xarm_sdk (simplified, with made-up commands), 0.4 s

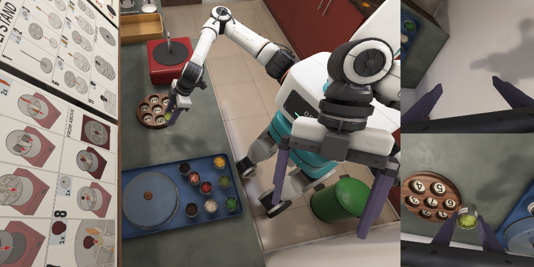R 482 -382 117, 41 -10 -91, 25 97 1, 49. L 427 190 486, 37 54 -76, -47 81 35, 128. Base. Camera 649 134 884, -27 -42 -86, -86 52 2
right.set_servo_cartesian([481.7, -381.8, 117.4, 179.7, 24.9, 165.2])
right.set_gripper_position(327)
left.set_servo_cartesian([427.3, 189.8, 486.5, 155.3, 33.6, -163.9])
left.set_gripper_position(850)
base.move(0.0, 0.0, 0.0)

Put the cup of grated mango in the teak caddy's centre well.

right.set_servo_cartesian([490.3, -480.6, 113.1, 180.0, 25.0, 161.6])
right.set_gripper_position(261)
left.set_servo_cartesian([427.1, 189.8, 486.6, 155.3, 33.6, -163.9])
base.move(-0.1, 0.0, 0.0)
